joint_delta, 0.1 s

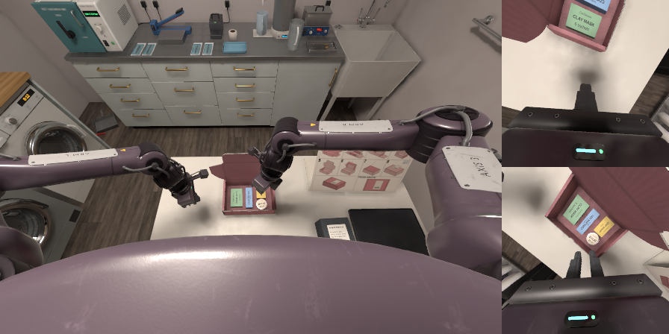R joints 77 29 -103 107 -67 -14 116, 384 -41 215, 0 14 -99, 74 -66 -10, 15. L joints 74 58 -112 111 -52 -15 64, 363 215 155, 0 -14 -99, -96 -29 4, 0. Torso joints 934. Base. Head 0 60. Camera 123 2 828, 50 0 -87, 0 -100 0

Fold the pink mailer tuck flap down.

R518507506501499521441497 B500500500
